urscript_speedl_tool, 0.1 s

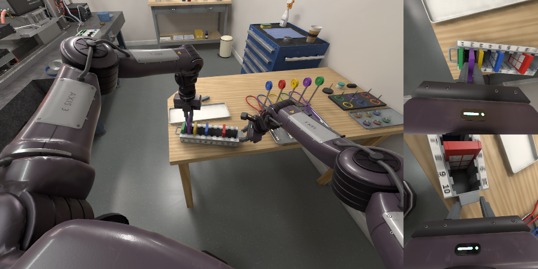R 202 584 520, -31 87 38, 24 -32 92, 43. L -59 501 551, 0 100 -1, 99 0 -12, 11. Camera 640, 0 74 67, 100 0 0

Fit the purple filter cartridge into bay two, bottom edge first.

speedl(in_tool([0.000, 0.000, 0.000, 0.00, 0.00, 0.00]), a=5) # right
rq_move(167) # right
speedl(in_tool([-0.001, 0.000, 0.078, 0.00, 0.00, 0.00]), a=5) # left
rq_move(255) # left
